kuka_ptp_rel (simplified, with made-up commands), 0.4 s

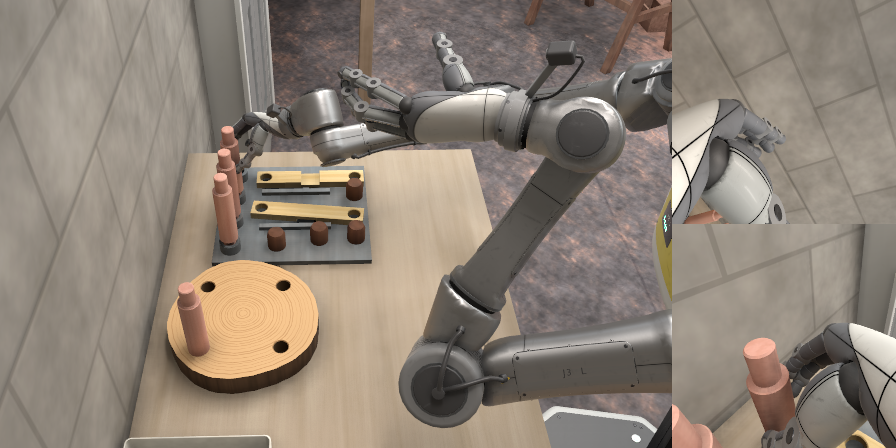R joints 49 37 -42 68 15 -53 113, 894 -326 124, 56 39 -74, 57 -82 0, 42, tips 14 22 134, 25 80 135, 7 80 135, -11 44 71. L joints 65 16 -18 142 10 -110 142, 552 51 605, 57 -82 11, -81 -53 24, 104, tips 9 10 133, 25 -112 135, 6 -113 135, -11 -113 131. Torso joints 704. Camera 514 772 1024, 11 -72 -69, -99 -15 0

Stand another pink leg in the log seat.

R: PTP_REL {A1 0.17, A2 -0.58, A3 -0.15, A4 -1.10, A5 -0.31, A6 0.61, A7 0.07}
R: GRIP(28.6)
R: SET_thumb({thumb_x 0.8, thumb_y 4.5, thumb_z 0.0})
R: SET_index({index_x 0.0, index_y -6.2, index_z 0.0})
R: SET_middle({middle_x 0.0, middle_y -6.2, middle_z 0.0})
